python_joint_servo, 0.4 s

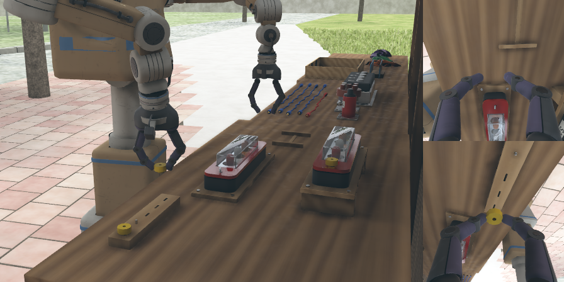R joints 95 85 -116 126 -64 2 -58, 225 -385 125, -3 27 -96, -99 -10 0, 22, tips 0 -18 146, 0 20 146. L joints 94 23 -111 95 -70 2 -28, 393 201 129, 0 0 -100, 99 -15 0, 34, tips 0 26 146, 0 -25 147. Torso joints 640. Base. Camera 545 -1360 476, -20 94 -28, 98 21 0
right.servo_j([1.659, 1.488, -2.018, 2.191, -1.121, 0.028, -1.019])
right.gripper.move(0.022)
right.move_thumb(0.000, -0.018, 0.146)
right.move_index(0.000, 0.020, 0.146)
left.servo_j([1.636, 0.404, -1.931, 1.654, -1.224, 0.027, -0.481])
left.gripper.move(0.034)
left.move_thumb(0.000, 0.026, 0.146)
left.move_index(0.000, -0.025, 0.147)
torso.move(0.640)
base.move(0.000, 0.000, 0.000)

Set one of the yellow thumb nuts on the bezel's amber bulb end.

right.servo_j([1.576, 1.131, -1.959, 2.275, -1.023, -0.101, -0.550])
right.gripper.move(0.007)
right.move_thumb(0.000, -0.007, 0.142)
right.move_index(0.000, 0.003, 0.140)
left.servo_j([1.637, 0.405, -1.930, 1.659, -1.225, 0.025, -0.477])
left.gripper.move(0.035)
left.move_thumb(0.000, 0.026, 0.145)
